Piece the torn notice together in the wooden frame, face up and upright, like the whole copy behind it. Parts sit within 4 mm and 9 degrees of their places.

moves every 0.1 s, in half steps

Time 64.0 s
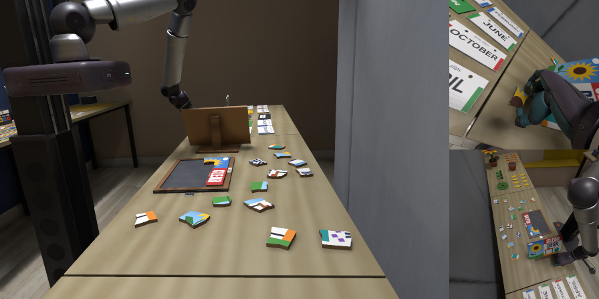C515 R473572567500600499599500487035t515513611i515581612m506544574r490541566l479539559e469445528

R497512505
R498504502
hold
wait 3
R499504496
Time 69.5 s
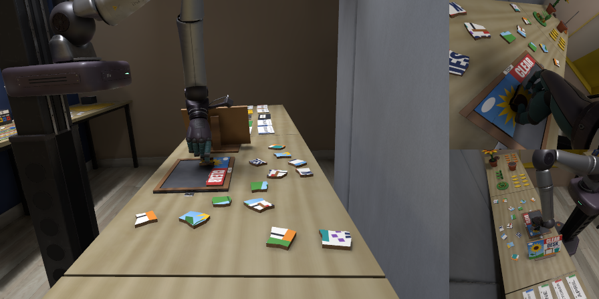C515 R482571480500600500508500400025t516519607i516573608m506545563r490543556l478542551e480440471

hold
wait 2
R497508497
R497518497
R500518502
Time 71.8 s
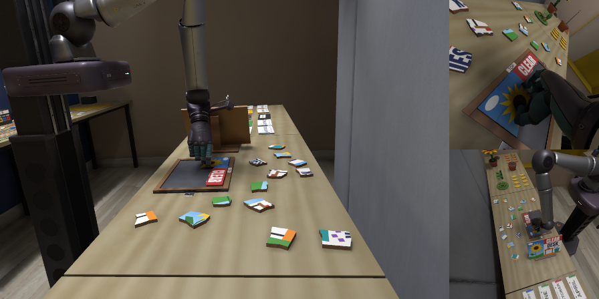C515 R483574481500600500508500400028t516517607i516576608m506544574r490541565l478540558e481443472

R527472498500492500500t499493507i499507507r500499501
R560470497500486500500l500499501
R597478495500478500500r500499501
R626488493500470500500
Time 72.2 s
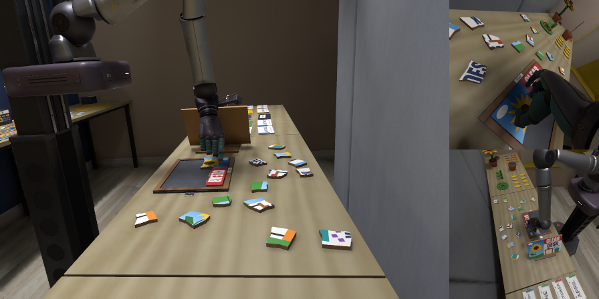C515 R494569480499600500517500401038t515510614i515583615m506544574r490540566l478539560e479438471

R641496490502466500500
R648498489500464498500l501500500
R650498490500464498500
R649498492500464498500
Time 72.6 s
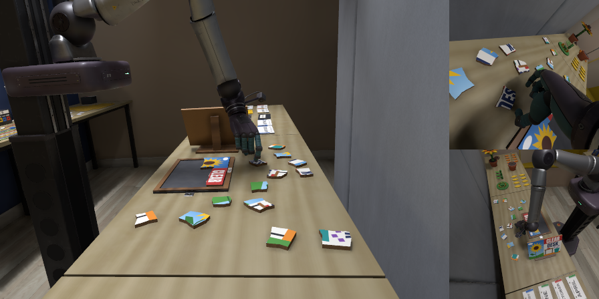C515 R520569479499600500537500407038t515510614i515583615m506544574r490540566l479539560e480440470

R647498491500464498500
R643498490500466498500
R629502491500470498500
R606512492500474498500
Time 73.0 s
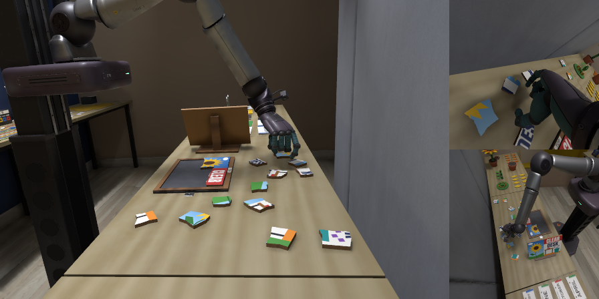C515 R544569478499600500554500416038t515510614i515583615m506544574r490540566l479539560e481447470

R575516494500482498500
R546516498500488498500
R521510498
hold
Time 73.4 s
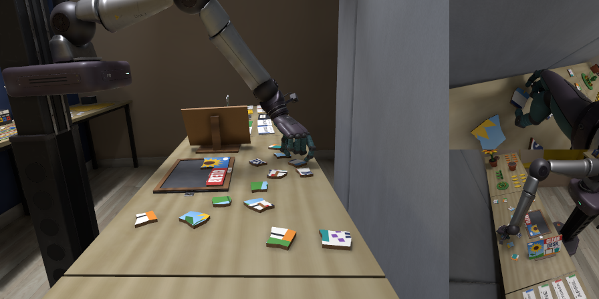C515 R552572477499600500560500420038t515510614i515583615m506544574r490540566l479539560e482453470

hold
hold
R498498500
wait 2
R498504500
R496510501
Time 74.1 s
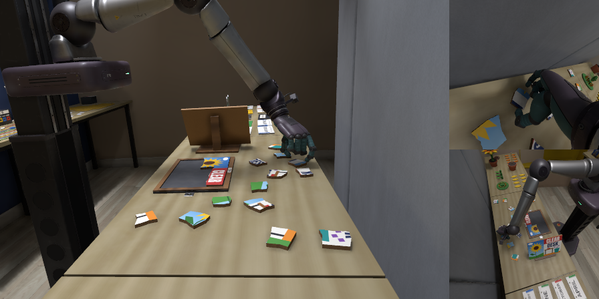C515 R552573477500600500560500420038t515510614i515583615m506544574r490540566l479539560e482453470

R496518501
R496522499t500504496i500495493
R498520500t500505493
R498514500i501496494
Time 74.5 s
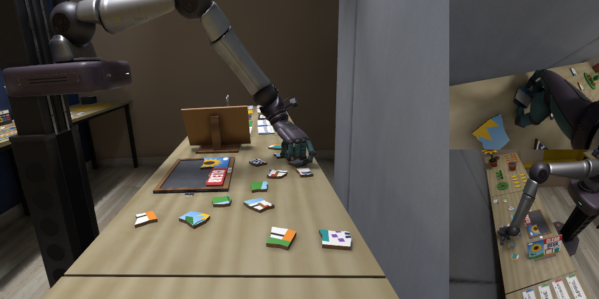C515 R552576478500600500560500420032t515514609i516578608m506544574r490540566l479539560e483456471

Rt501504496i501496498
Rt501505498i500496499
Ri500495500
Rt500503500i500498501
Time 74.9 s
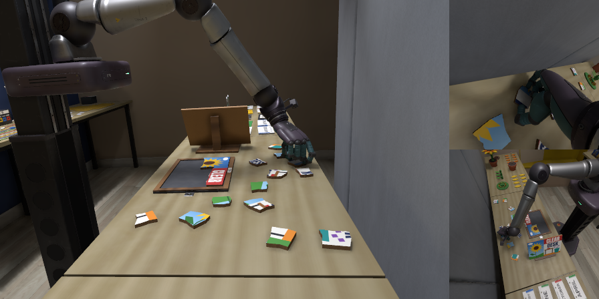C515 R552577478500600500560500420027t516518607i516575608m506544574r490540566l479539560e483457471

Ri500497500r500500499
Rt500505499i501495498m500500497r500500497l500500498
R497492497t500508498i501493497l501500497
R494480499500496500500m500500497r500500497
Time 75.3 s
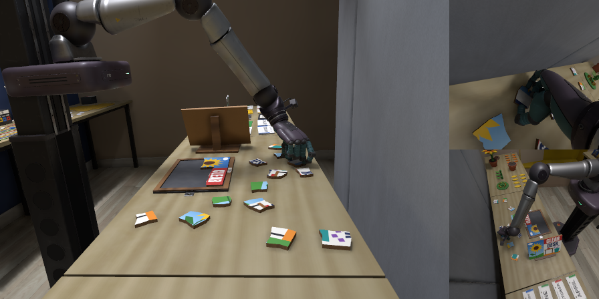C515 R552576478500600500560500420027t516518607i516575608m506544571r490540564l479539557e483457471

R479466495500478500500i501492498m500500497r500500497l501501497
R453458492500452498500m500500497r500500497
R429462489500428498500m500500497r500500497l500500498
R411474487500414500500m500500497r500500497l500500498
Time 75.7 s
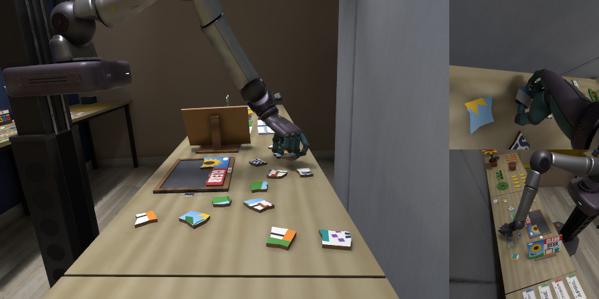C515 R544570476501600499581499441027t516518607i516575608m506544568r490540560l479539554e480445467

R399488486502406502500e457450396
R392496487502400502500m500500497r500501497l500501498e442482352
R390498488502394500500e423502326
R388496488502388500500e407516326
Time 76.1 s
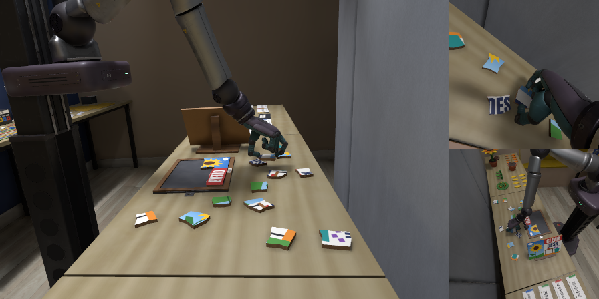C515 R526569474500600500600500496027t516518607i516575608m506544564r490541557l479540552e472439446

R386496487502384498500m500501498r500501499l500501499
R386496485502384498500
R385498483502384498500
R385500483500384498500r499501499l500501499
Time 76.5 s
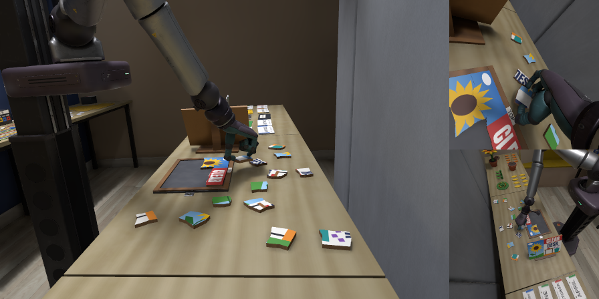C515 R506569472499600500580500560027t516518607i516575608m506545563r490541557l478541551e453444420

R387500482500384498500e387562406
R391500482500386498500e410554433
R397500484502390498500e438542458
R413504487502406500500e462536475
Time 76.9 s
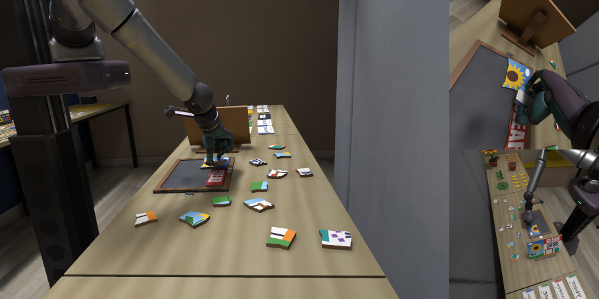C515 R488569470500600500526500596027t516518607i516575608m506545563r490542556l478542551e436453407

R431510489502426500500
R457512493500452500500
R476512497500472500500
R490506500
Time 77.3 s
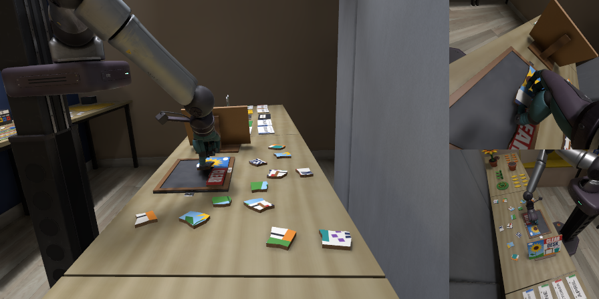C515 R480571468500600500498500600027t516518607i516575608m506545563r490542556l478542551e434456405

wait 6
R500500502
hold
hold
R498508502499502504500
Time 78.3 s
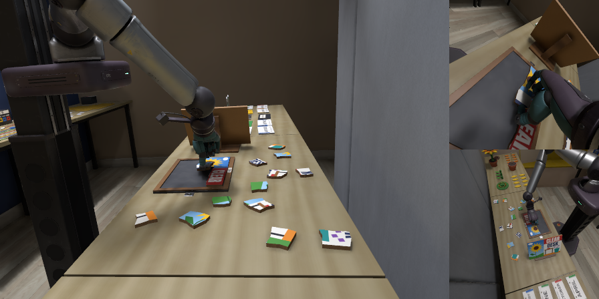C515 R480571469500600500497500600027t516518607i516575608m506545563r490542556l478542551e435457405

R496516501500502508500
R501516504
R508510508
R509504506
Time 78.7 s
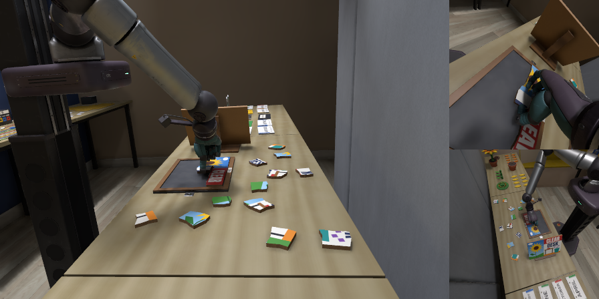C515 R480574469496600500498500600027t516518607i516575608m506545563r490542556l478542551e437459406

Rt500506499i501494498r500501500
Rt500502500i500498500
Rt500499500i500501500r500499500
Rt500497501i500503500r500499500
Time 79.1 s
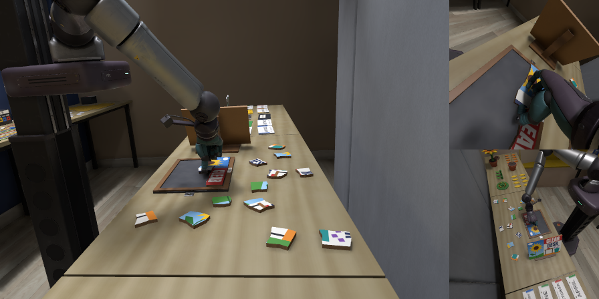C515 R481574469496600500498500600027t516518607i516575608m506545563r490542556l478542551e437459406

hold
Rm500499504r500500503l500498503
Rt500499500m500498507r500499503l500499503
Rm500499509r500499507l501498506
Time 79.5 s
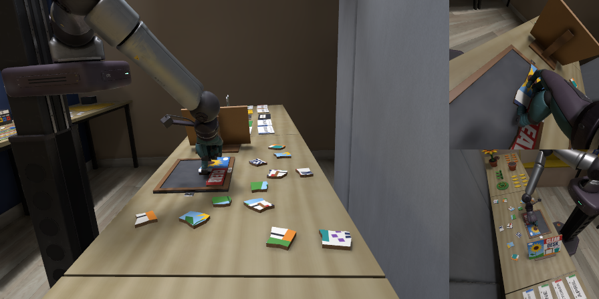C515 R481574469496600500498500600031t516515608i516578608m506543566r490541558l478541553e437459406

Rl501499504
Rm500501504l500500503
Rr500500502l500500502
Rm500500502r500500502
Rr500500502
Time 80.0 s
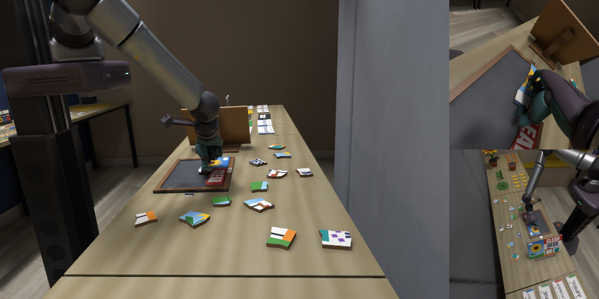C515 R481574469496600500498500600031t516515608i516578608m506544574r490540565l478540558e437459406

R500492502500502500500l501500501
R503480503500504500500
R519472508500518500500t500502500i500498500l501499501
R543470518500540498500t500504500i500496499m500500498r500500499l500500499
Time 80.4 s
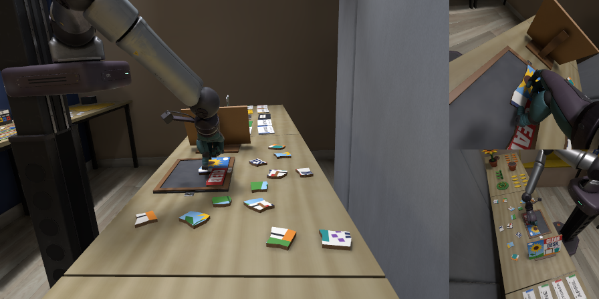C515 R483571470496600500504500600030t516516608i516577608m506543574r490541566l479539559e437457406

R569478529498564498500t500501500i500499500m500500499r500499500l500500501
R590488536498582498500t500500499i500501500m500500501r500500501
R602494541498592498500m500500501r500500501
R607498544499596496500
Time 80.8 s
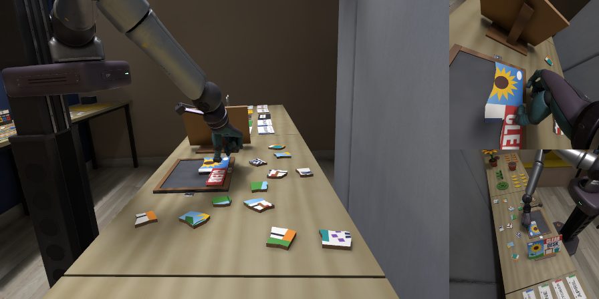C515 R498569476497600501549500587029t516517607i516577608m506543574r490540566l479539560e443452410

R605500543499596496500
R603504543499594496500
R592512537497586497500
R578520529497572497500
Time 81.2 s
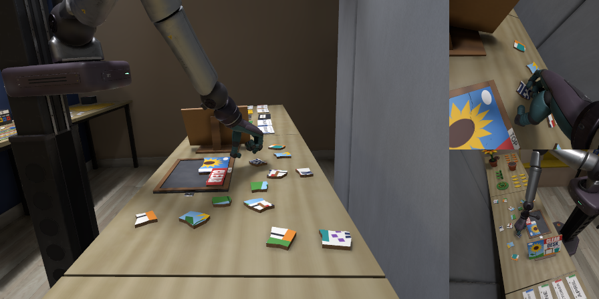C515 R515570483499600501587500550029t516517607i516577608m506543574r490540566l479539560e460445427

R555522520497552497500
R534518512498532498500
R515510507
R505504503498506500500
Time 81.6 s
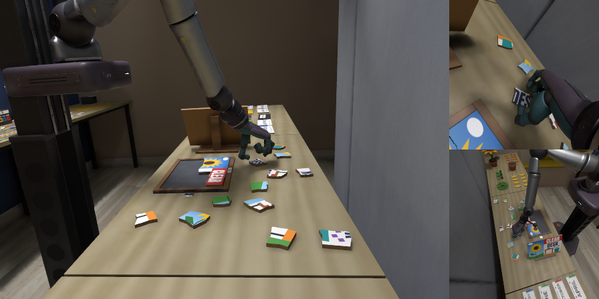C515 R521573485500600501594500533029t516517607i516577608m506543574r490540566l479539560e469445439

hold
hold
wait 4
R497498497
hold
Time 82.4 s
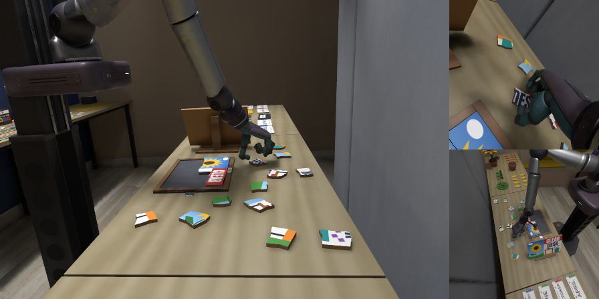C515 R522574486500600500595500533029t516517607i516577608m506543574r490540566l479539560e470445440

hold
hold
hold
R497506497
R495512495
